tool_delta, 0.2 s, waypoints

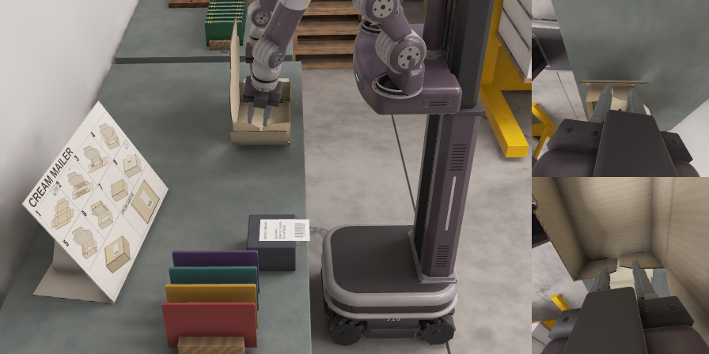R -41 1022 1937, 0 100 0, -100 0 2, 42. L -49 945 1582, -16 96 22, -98 -18 9, 30. Base. Camera 1103, -2 58 81, 100 3 0

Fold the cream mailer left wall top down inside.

R500500506501500500502 L529497501493491552497 B500500500
